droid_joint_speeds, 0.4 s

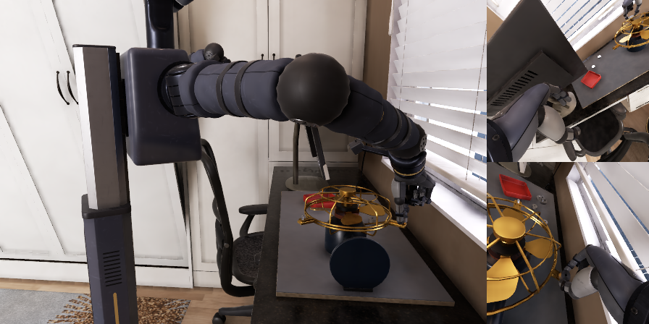R joints 103 83 -121 103 93 -34 -10, 527 -407 143, 0 0 -100, 89 45 0, 8, tips 16 31 124, 16 63 126, 7 45 63, -10 43 56, -22 42 51. L joints 100 80 -71 136 93 -76 29, 421 239 360, -1 1 -100, -87 50 1, 56, tips 15 -11 124, 23 -83 125, 7 -82 125, -10 -40 66, -21 -39 60. Torso joints 706. Base. Camera -118 -932 454, 41 88 -23, 91 -42 -2

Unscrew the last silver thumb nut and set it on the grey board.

[-0.61, -0.23, 0.69, -0.58, 1.19, -0.68, -2.10, 1.00, -0.003, -0.016, 0.005, -0.005, 0.017, 0.008, 0.000, 0.000, 0.000, 0.000, 0.000, 0.000, 0.000, 0.000, 0.000, 0.00, 0.00, -0.01, 0.00, 0.00, 0.01, 0.00, 0.41, 0.000, 0.000, 0.000, 0.000, 0.000, 0.000, 0.000, 0.000, 0.000, 0.000, 0.000, 0.000, 0.000, 0.000, 0.000, 0.002, 0.000, 0.000, 0.000]
